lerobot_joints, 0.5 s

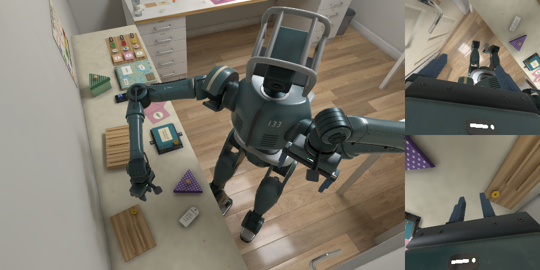R joints 83 49 -98 95 -95 77 -60, 481 -253 85, 0 0 -100, 96 27 0, 33. L joints -6 135 50 111 -32 100 -129, 279 215 481, 0 0 -100, 0 -100 0, 110. Torso joints 414. Base. Camera 734 212 1114, -49 -36 -79, -61 79 2
{"right_j1.pos": 83.2, "right_j2.pos": 49.5, "right_j3.pos": -98.0, "right_j4.pos": 94.8, "right_j5.pos": -95.5, "right_j6.pos": 77.1, "right_j7.pos": -59.5, "right_grip.pos": 30, "left_j1.pos": -6.0, "left_j2.pos": 135.4, "left_j3.pos": 50.3, "left_j4.pos": 111.2, "left_j5.pos": -32.4, "left_j6.pos": 100.5, "left_j7.pos": -129.0, "left_grip.pos": 100, "t1.pos": 413.9, "forward.pos": 0.0, "left.pos": 0.0, "turn_left.pos": 0.0}

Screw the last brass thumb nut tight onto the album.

{"right_j1.pos": 80.9, "right_j2.pos": 41.2, "right_j3.pos": -97.3, "right_j4.pos": 75.6, "right_j5.pos": -93.5, "right_j6.pos": 74.7, "right_j7.pos": -117.7, "right_grip.pos": 30, "left_j1.pos": -6.0, "left_j2.pos": 135.4, "left_j3.pos": 50.3, "left_j4.pos": 111.2, "left_j5.pos": -32.4, "left_j6.pos": 100.5, "left_j7.pos": -128.9, "left_grip.pos": 100, "t1.pos": 413.9, "forward.pos": -0.3, "left.pos": -0.1, "turn_left.pos": 0.0}
